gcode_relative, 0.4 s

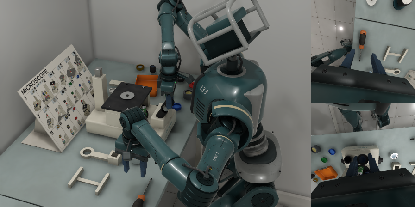R 249 -59 192, -2 -9 -100, 9 99 -9, 28. L 333 318 176, 1 0 -100, 95 -30 0, 48. Base. Camera 142 1357 1161, 9 -82 -56, -99 -11 -1

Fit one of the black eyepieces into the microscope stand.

T1 G91 G1 X5.8 Y-1.7 Z-8.4 A0.0 B0.0 C0.0 S0.0
